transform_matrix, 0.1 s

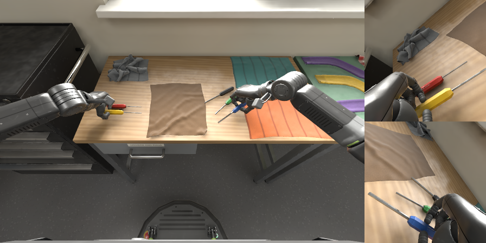R 526 -237 809, 0 0 -100, 80 60 0, 6, tips 18 32 107, 19 60 108, 6 45 63, -10 43 56, -22 42 51. L 501 301 809, 0 0 -100, -100 -1 0, 6, tips 18 -32 107, 19 -60 108, 7 -45 63, -10 -43 56, -22 -42 51. Base. Head 0 52. Camera 100 0 1338, 56 0 -83, 0 -100 0
right matrix: -0.602 0.798 0.002 0.526 0.798 0.602 0.000 -0.237 -0.001 0.001 -1.000 0.809; gripper: 0.006; thumb: 0.018 0.032 0.107; index: 0.019 0.060 0.108; middle: 0.006 0.045 0.063; ring: -0.010 0.043 0.056; little: -0.022 0.042 0.051
left matrix: 0.009 -1.000 -0.001 0.501 -1.000 -0.009 0.001 0.301 -0.001 0.001 -1.000 0.809; gripper: 0.006; thumb: 0.018 -0.032 0.107; index: 0.019 -0.060 0.108; middle: 0.007 -0.045 0.063; ring: -0.010 -0.043 0.056; little: -0.022 -0.042 0.051
base: 0.000 0.000 0.000
head: 0.000 0.907

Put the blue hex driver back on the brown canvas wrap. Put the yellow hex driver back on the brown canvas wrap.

right matrix: -0.585 0.811 0.001 0.524 0.811 0.585 0.000 -0.230 -0.001 0.000 -1.000 0.812; gripper: 0.000; thumb: 0.019 0.039 0.103; index: 0.020 0.051 0.103; ring: -0.011 0.043 0.056
left matrix: 0.009 -1.000 -0.001 0.501 -1.000 -0.009 0.001 0.297 -0.001 0.001 -1.000 0.811; gripper: 0.000; thumb: 0.019 -0.040 0.103; index: 0.020 -0.051 0.103; ring: -0.011 -0.043 0.056
head: -0.002 0.906
